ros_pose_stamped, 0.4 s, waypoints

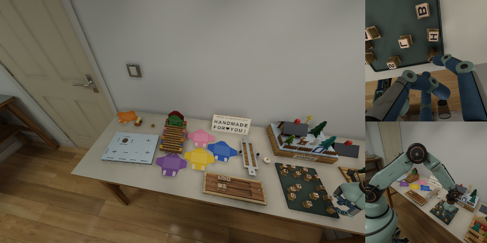R 351 -380 74, 0 0 -100, -66 -75 0, 33, tips 0 29 102, 19 11 147, -19 11 147. Base. Head 11 44. Camera 52 225 737, 70 14 -70, 19 -98 0
pose: {position: {x: 0.3508, y: -0.3805, z: 0.0736}, orientation: {x: -0.935, y: 0.355, z: 0.000, w: 0.002}}
gripper: {position: 0.0326}
thumb: {thumb_x: 0.0000, thumb_y: 0.0288, thumb_z: 0.1019}
index: {index_x: 0.0193, index_y: 0.0108, index_z: 0.1473}
middle: {middle_x: -0.0191, middle_y: 0.0111, middle_z: 0.1468}
base: {forward: 0.0000, left: 0.0000, turn_left: 0.000}
head: {pan: 0.191, tilt: 0.776}

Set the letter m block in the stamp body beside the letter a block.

pose: {position: {x: 0.3516, y: -0.3877, z: 0.0608}, orientation: {x: -0.932, y: 0.363, z: -0.002, w: -0.001}}
index: {index_x: 0.0193, index_y: 0.0109, index_z: 0.1472}
middle: {middle_x: -0.0185, middle_y: 0.0109, middle_z: 0.1468}
base: {forward: -0.0002, left: -0.0001, turn_left: 0.000}
